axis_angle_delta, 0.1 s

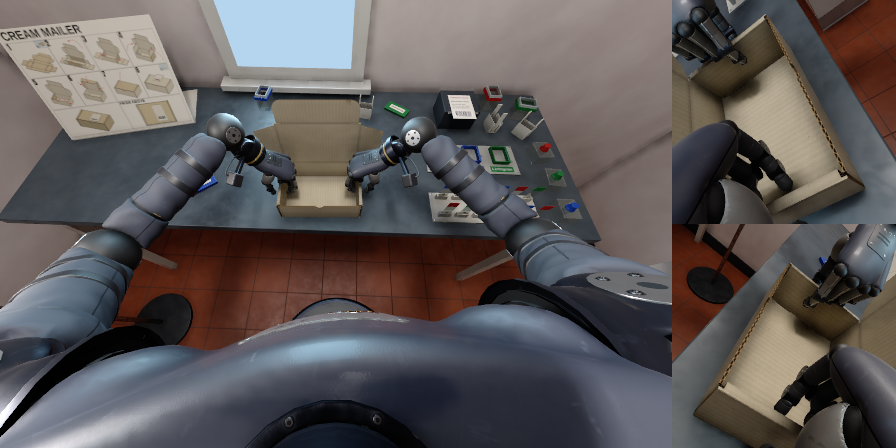R 478 -116 819, 1 4 -100, 16 99 4, 16, tips 16 24 124, 17 64 125, 6 45 65, -10 42 58, -22 41 52. L 499 103 817, 0 15 -99, 1 99 15, 18, tips 16 -23 124, 16 -65 124, 7 -45 62, -10 -42 58, -22 -41 52. Base. Camera 110 -8 1385, 42 -5 -90, -12 -99 0

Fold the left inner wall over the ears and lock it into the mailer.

right position: 0.0 -0.2 2.5; rotation: 0.35 0.26 -0.90 0.8; gripper: 2.9; thumb: 0.0 -0.6 0.0; index: -0.1 1.3 0.0; middle: 0.0 -0.1 0.6; ring: 0.0 -0.1 0.5; little: 0.0 -0.1 0.4
left position: 0.2 0.5 2.5; rotation: -1.00 0.01 0.08 6.3; gripper: 5.4; thumb: 0.0 2.7 0.1; index: -0.1 -3.2 0.1; middle: 0.0 0.2 0.7; ring: 0.0 0.1 0.5; little: 0.1 0.1 0.4
